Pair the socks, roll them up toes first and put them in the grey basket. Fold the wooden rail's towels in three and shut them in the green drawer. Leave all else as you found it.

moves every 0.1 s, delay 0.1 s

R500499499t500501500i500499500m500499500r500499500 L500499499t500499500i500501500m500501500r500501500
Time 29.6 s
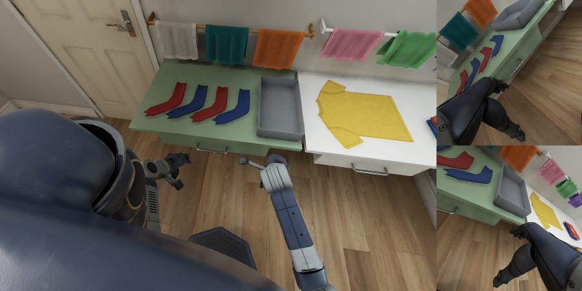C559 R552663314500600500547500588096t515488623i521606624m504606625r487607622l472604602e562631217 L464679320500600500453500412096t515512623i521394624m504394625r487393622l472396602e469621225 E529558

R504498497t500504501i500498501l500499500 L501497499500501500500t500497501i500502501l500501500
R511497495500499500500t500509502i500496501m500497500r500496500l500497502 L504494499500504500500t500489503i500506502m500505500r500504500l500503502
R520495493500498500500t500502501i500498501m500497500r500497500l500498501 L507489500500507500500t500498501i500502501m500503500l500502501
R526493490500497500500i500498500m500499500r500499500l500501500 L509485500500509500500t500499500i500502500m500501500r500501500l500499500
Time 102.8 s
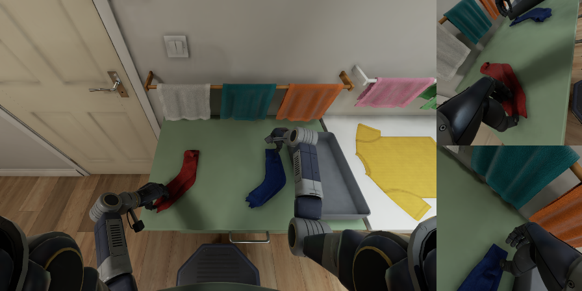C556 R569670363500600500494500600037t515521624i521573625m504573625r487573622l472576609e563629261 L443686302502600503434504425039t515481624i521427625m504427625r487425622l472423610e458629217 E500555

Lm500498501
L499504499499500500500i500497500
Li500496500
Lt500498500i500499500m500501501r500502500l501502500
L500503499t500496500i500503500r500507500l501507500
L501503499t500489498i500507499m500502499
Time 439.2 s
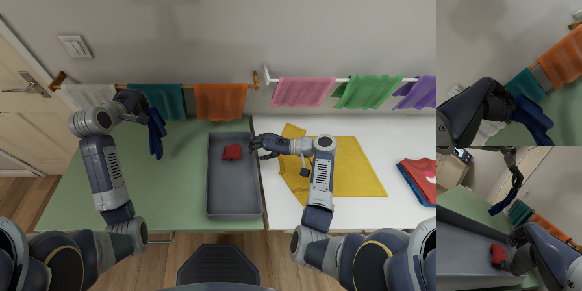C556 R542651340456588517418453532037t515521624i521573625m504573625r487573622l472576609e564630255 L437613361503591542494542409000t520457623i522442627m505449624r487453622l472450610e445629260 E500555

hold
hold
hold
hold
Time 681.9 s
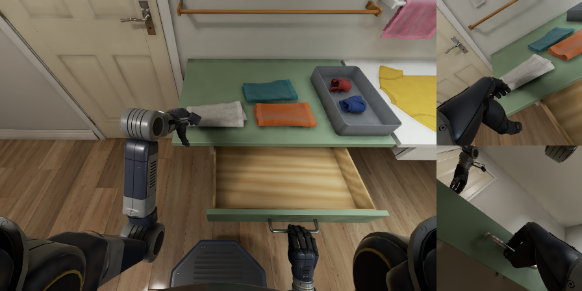C556 R566667273499523597499403523000t515543623i517554625m505552624r487556621l472559609e546616193 L478619340520598508501508400072t515497625i521409626m504409625r487409622l472408608e456629260 E500555

R501499492
R501499492
R501499493
R501499493
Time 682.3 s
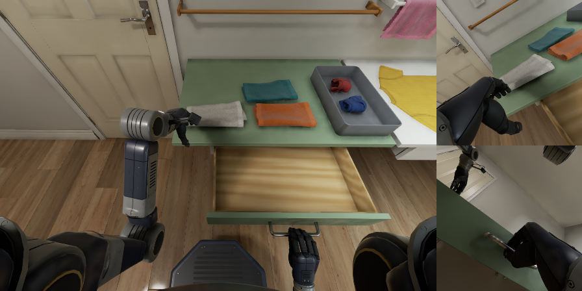C556 R566667270499523597499403523000t515543623i517554625m505552624r487556621l472559609e546615192 L478619340520598508501508400072t515497625i521409626m504409625r487409622l472408608e456629260 E500555

R501499492l500497499
R501499492
R502499492
R502499493
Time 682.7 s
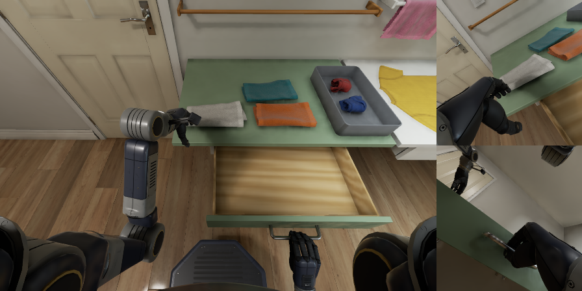C556 R566667268499523597499403523000t515543623i517554625m505552624r487556621l472559609e546615191 L478619340520598508501508400072t515497625i521409626m504409625r487409622l472408608e456629260 E500555

R501499493
R501499492
R501499492
R500500499500500500500
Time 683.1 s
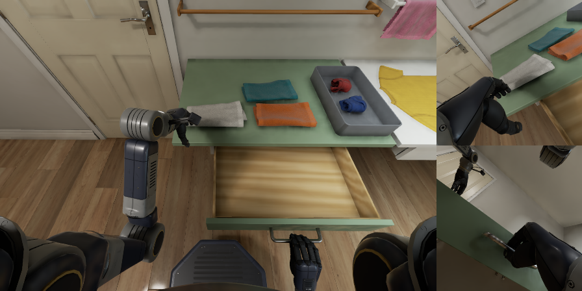C556 R566667266499523597499403523000t515543623i517554625m505552624r487556621l472559609e546614191 L478619340520598508501508400072t515497625i521409626m504409625r487409622l472408608e456629260 E500555

R501500499
R501499498
hold
hold
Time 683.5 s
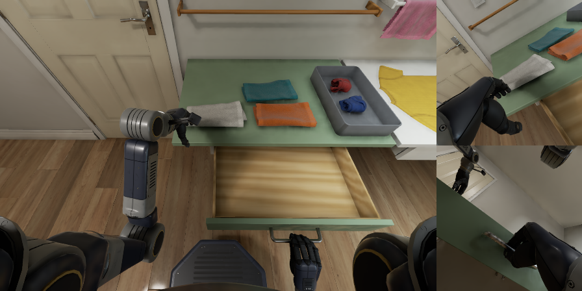C556 R566667267499523597498403523000t515543622i517554625m505551624r487556621l472559609e546614191 L478619340520598508501508400072t515497625i521409626m504409625r487409622l472408608e456629260 E500555

hold
R500500499500500500500
hold
hold
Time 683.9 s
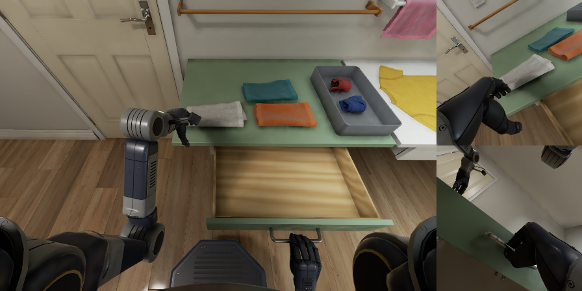C556 R566667267500523597498403523000t515544622i517554625m505551624r487556621l472559609e546614191 L478619340520598508501508400072t515497625i521409626m504409625r487409622l472408608e456629260 E500555

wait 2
R500500499500500500500
hold
Ri503484493
Rt503526486l501497500
